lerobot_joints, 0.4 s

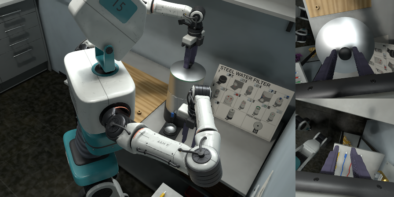R joints 129 63 -115 130 -71 88 -151, 332 -254 273, 0 0 -100, 54 -84 0, 32. L joints 128 14 -121 67 -49 89 159, 533 114 376, 1 0 -100, 89 46 0, 44. Torso joints 384. Base. Camera -148 -803 1119, 34 67 -66, 91 -41 5
{"right_j1.pos": 128.7, "right_j2.pos": 63.3, "right_j3.pos": -115.0, "right_j4.pos": 129.8, "right_j5.pos": -70.7, "right_j6.pos": 87.6, "right_j7.pos": -150.6, "right_grip.pos": 25, "left_j1.pos": 127.9, "left_j2.pos": 14.5, "left_j3.pos": -121.1, "left_j4.pos": 66.6, "left_j5.pos": -49.1, "left_j6.pos": 88.6, "left_j7.pos": 158.7, "left_grip.pos": 34, "t1.pos": 383.7, "forward.pos": 0.0, "left.pos": 0.0, "turn_left.pos": 0.0}

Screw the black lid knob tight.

{"right_j1.pos": 128.7, "right_j2.pos": 63.3, "right_j3.pos": -115.0, "right_j4.pos": 129.8, "right_j5.pos": -70.7, "right_j6.pos": 87.6, "right_j7.pos": -150.6, "right_grip.pos": 25, "left_j1.pos": 127.9, "left_j2.pos": 14.4, "left_j3.pos": -121.1, "left_j4.pos": 66.6, "left_j5.pos": -49.1, "left_j6.pos": 88.6, "left_j7.pos": 158.8, "left_grip.pos": 0, "t1.pos": 383.7, "forward.pos": 0.1, "left.pos": 0.0, "turn_left.pos": 0.0}
